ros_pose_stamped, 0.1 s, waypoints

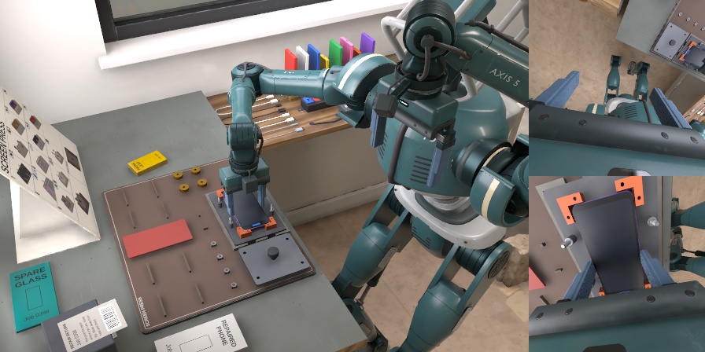R 391 -240 43, 0 0 -100, -98 18 0, 70. L 347 177 436, 0 0 -100, 0 -100 0, 110. Base. Camera 879 600 936, -42 -65 -64, -83 55 -2
right_pose: {position: {x: 0.3912, y: -0.2399, z: 0.0433}, orientation: {x: -0.639, y: 0.769, z: -0.001, w: 0.000}}
right_gripper: {position: 0.0697}
left_pose: {position: {x: 0.3474, y: 0.1768, z: 0.4362}, orientation: {x: 1.000, y: 0.001, z: 0.000, w: 0.000}}
left_gripper: {position: 0.1100}
base: {forward: 0.0000, left: 0.0000, turn_left: 0.000}

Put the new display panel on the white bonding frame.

right_pose: {position: {x: 0.3895, y: -0.2378, z: 0.0473}, orientation: {x: -0.642, y: 0.767, z: -0.002, w: -0.004}}
right_gripper: {position: 0.0666}
left_pose: {position: {x: 0.3476, y: 0.1769, z: 0.4360}, orientation: {x: 1.000, y: 0.001, z: 0.000, w: 0.000}}
base: {forward: -0.0004, left: 0.0001, turn_left: 0.000}
